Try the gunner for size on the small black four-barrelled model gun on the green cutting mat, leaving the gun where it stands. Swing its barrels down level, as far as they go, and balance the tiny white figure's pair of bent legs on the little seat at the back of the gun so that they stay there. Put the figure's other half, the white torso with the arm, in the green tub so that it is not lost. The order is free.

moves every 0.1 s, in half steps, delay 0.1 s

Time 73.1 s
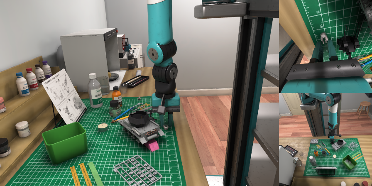C521 R520594420500600500400500505018e516466417

hold
R500500500500500500497
hold
R500500500500500500497
hold
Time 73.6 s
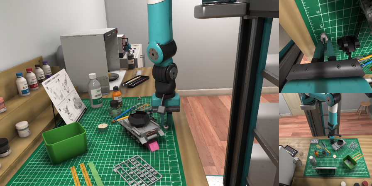C521 R520594420500600500400500505010e516466417

hold
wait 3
R501490503500502500500
R502482505501506503500
R504482511505516504500
R506490516508524506500
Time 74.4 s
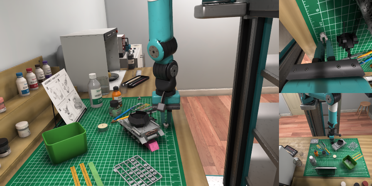C521 R521591421499600502401499511009e517463416

R507494520511530509500
R505496524513532510500
R507496525513534510500
R505496524511534509500
R499496522511534511500
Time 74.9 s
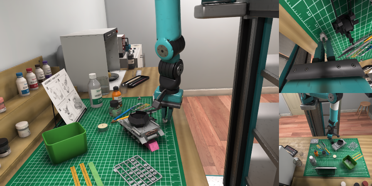C521 R522590427493599513408488539009e522463412

R496498520512534512500
R495498517512534514500
R491496516509532515500
R487496516509534515500
R486496513509534515500
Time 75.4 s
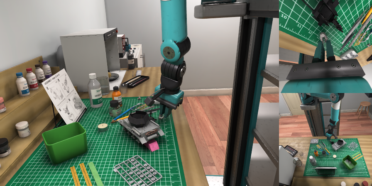C521 R520589432487596526427473563009e525464409

R485496511508532517500
R481496509509530519500
R478498506509530519500
R479498504507532520500
R480496502506528518500
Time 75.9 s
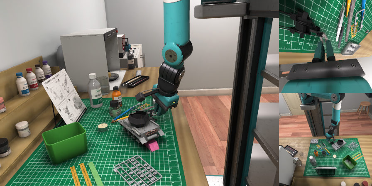C521 R515588434481591538454458578009e527467407

R482496501506524516500
R487498501504518511500
R491500501503512508500
R495500502
hold
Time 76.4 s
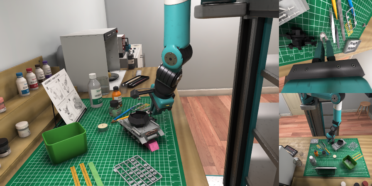C521 R512588435478587544470451582009e528468406

R500500500500500500500
hold
R500500500500502500500
R502500496500504500500
R504500491497506501500
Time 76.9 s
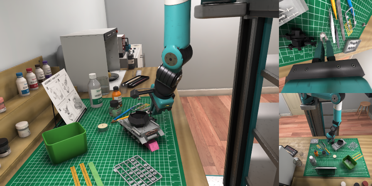C521 R512588434479587544472451583009e528468406

R504498485497506501500
R505498483499504502500
R504500485
R503502488
R502504490498502499500
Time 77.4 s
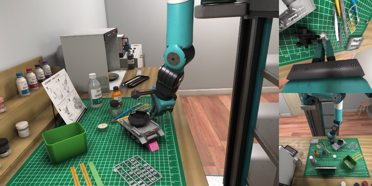C521 R513588430479587544475452584009e531468404

R503506493497502501500
R503506493497502501500
R503506493497502501500
R502508494496502505500
R503508497494502508500
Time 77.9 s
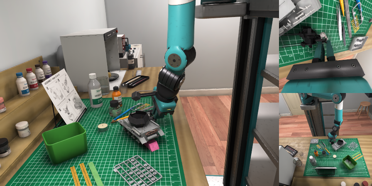C521 R514589429479588542477454586009e532469404

R503508497494502508500
R502506496495502507500
hold
R500500500499500502500
hold
